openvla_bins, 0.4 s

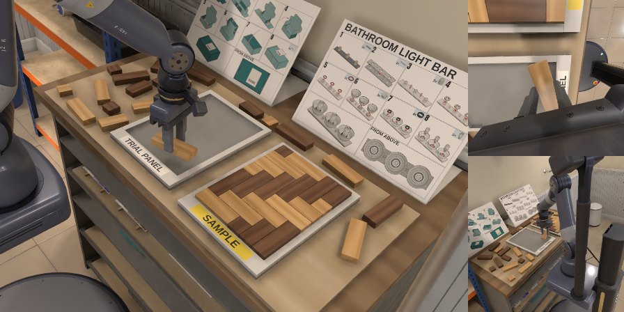R -134 -32 1028, -8 76 64, -51 52 -68, 34. Base. Camera 741, 8 -76 -65

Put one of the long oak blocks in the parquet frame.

77 100 171 125 162 156 1 128 128 128
